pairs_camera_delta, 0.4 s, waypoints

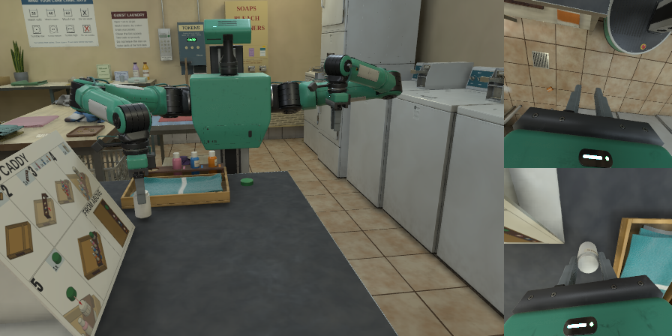R -294 74 1022, 1 95 32, -30 -30 90, 40. L 293 -145 1354, 2 95 31, -9 -31 95, 26. Base. Camera 443, -2 -95 -30

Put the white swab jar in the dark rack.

R: position x=-13 y=-79 z=+63 grip=-10 | L: position x=+0 y=+0 z=+0 rotation rx=-0.1 ry=+0.0 rz=+0.1 | base forward=+0 left=+0 turn_left=+0.0
